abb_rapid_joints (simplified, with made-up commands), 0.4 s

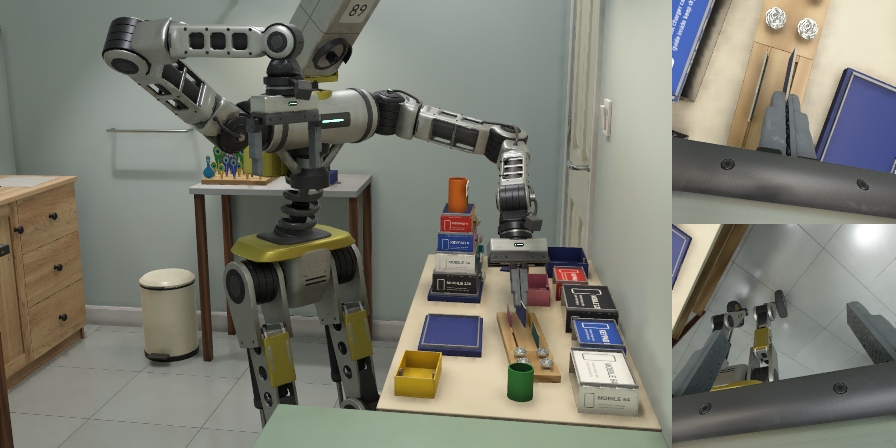R joints -19 125 36 112 -55 88 -142, 362 -293 376, 0 0 -100, 0 -100 0, 110. L joints 73 36 -93 85 70 -46 14, 561 108 88, 38 -33 -86, -65 -76 0, 1. Torso joints 462. Base. Camera 1486 -1078 577, -76 61 -22, 62 78 -2
T_ROB_R: MoveAbsJ [-19.3,125.3,35.9,111.8,-54.9,88.2,-141.7], v10, fine, tool0;
T_ROB_R: g_MoveTo 110.0;
T_ROB_L: MoveAbsJ [73.5,36.1,-93.5,85.3,70.2,-46.2,13.9], v10, fine, tool0;
T_ROB_L: g_MoveTo 0.9;
Set_torso [462.1];
Set_base [0.0,0.0,0.0];

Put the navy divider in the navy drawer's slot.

T_ROB_L: MoveAbsJ [76.1,51.4,-91.8,99.4,65.3,-50.2,26.8], v300, fine, tool0;
T_ROB_L: g_MoveTo 0.0;
Set_base [-0.2,0.0,0.0];
